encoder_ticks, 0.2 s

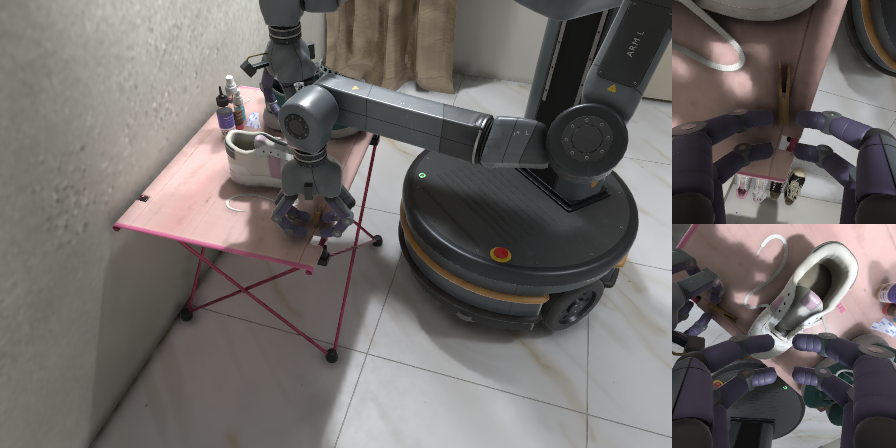R joints 33 36 -48 115 49 -107 140, 556 -130 570, 0 0 -100, 10 -99 0, 19, tips 22 -19 156, 22 19 156, -22 19 156, -22 -19 156. L joints 36 24 -62 91 43 -90 24, 596 52 429, 0 0 -100, -86 52 0, 24, tips 22 22 156, 22 -22 156, -22 -22 156, -22 22 156. Torso joints 365. Camera 893 790 1196, -31 -66 -69, -90 44 -2
2419,2453,1501,3360,2611,832,3644,19,22,-19,156,22,19,156,-22,19,156,-22,-19,156,2462,2318,1340,3089,2533,1021,2322,24,22,22,156,22,-22,156,-22,-22,156,-22,22,156,365

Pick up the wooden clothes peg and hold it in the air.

2419,2453,1501,3360,2611,832,3644,18,22,-19,156,22,19,156,-22,19,156,-22,-19,156,2459,2314,1336,3074,2528,1035,2317,24,22,22,156,22,-22,156,-22,-22,156,-22,22,156,365
